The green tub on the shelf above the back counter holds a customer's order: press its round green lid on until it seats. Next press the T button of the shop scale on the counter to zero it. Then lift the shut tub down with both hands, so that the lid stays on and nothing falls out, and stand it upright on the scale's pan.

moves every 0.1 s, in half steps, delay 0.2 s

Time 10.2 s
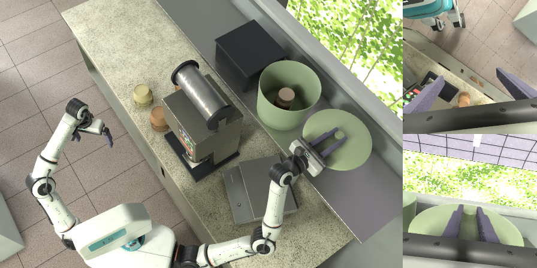C563 R624789398583501556556500417031e556852325 L395860423500600500402500521128e360828367

R457484570500486500500
R452498574501484498500
R451504571501484498500
R451504571500484500500
R450504573500484500500
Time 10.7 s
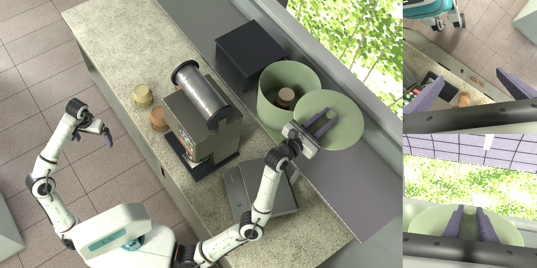C563 R612782415576500566566499424031e548846334 L395860423500600500402500521128e360828367

R448504574500484500500
R449504575500484500500
R451504571500484500500
R449504572500484500500
R451502569500486500500
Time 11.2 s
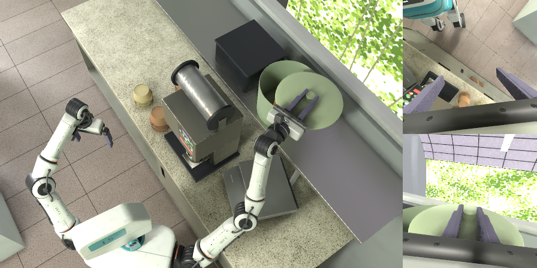C563 R598784435565501576576499435031e541844343 L395860423500600500402500521128e360828367

R460502556500488500500
R472502539501492498500
R488500518503496499500
R497500505
hold
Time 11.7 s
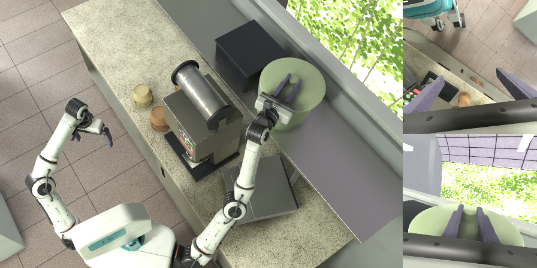C563 R588784451556500583583499444031e534843351 L395860424500600500402500521128e360828367

hold
R499500497
R499504497
R501508498
R501516498
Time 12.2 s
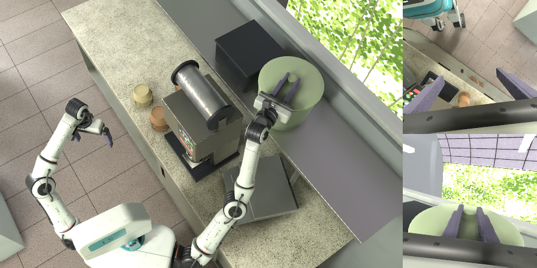C563 R587785450556500583583500444031e535844350 L395860423500600500402500521128e360828367

R502522501497500501500
R504530505494500503500
R507538508493500505500
R510544510492500507500
R512546511491500509500
